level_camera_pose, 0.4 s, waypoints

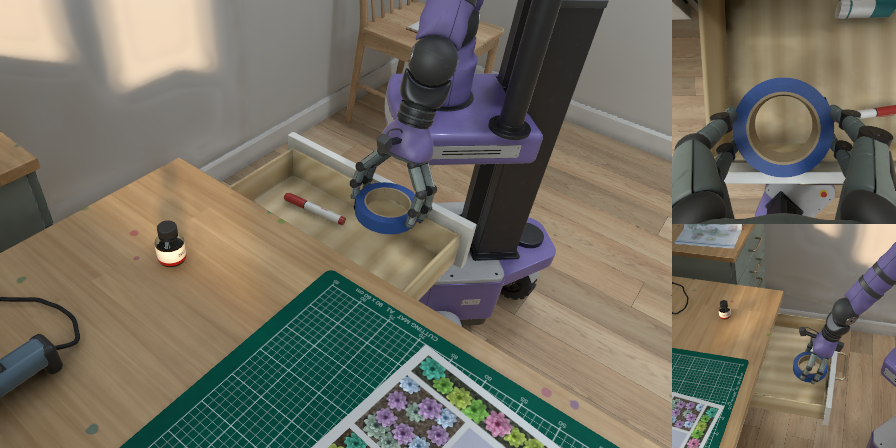R 126 639 783, -19 95 -25, -79 0 61, 98, tips 19 -58 148, 18 56 148, -18 57 148, -18 -58 148. Camera 1373, 4 66 75, 100 -6 0
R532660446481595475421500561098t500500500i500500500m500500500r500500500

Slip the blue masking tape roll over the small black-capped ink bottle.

R520637440480595475421500562083t500513501i500478501m500478501r500523501
